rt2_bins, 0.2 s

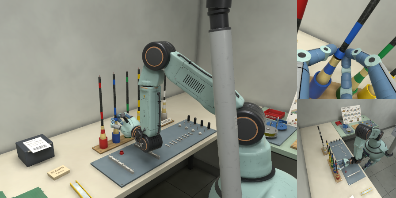R 531 88 122, 99 -13 5, -14 -99 3, 11, tips 0 -28 147, 6 2 147, -6 3 147. Base. Camera -342 762 603, 67 -67 -33, -71 -71 1

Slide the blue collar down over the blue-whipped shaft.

0 128 128 126 128 128 128 255 128 128 128 128 128 128 128 128 128 128 128 128
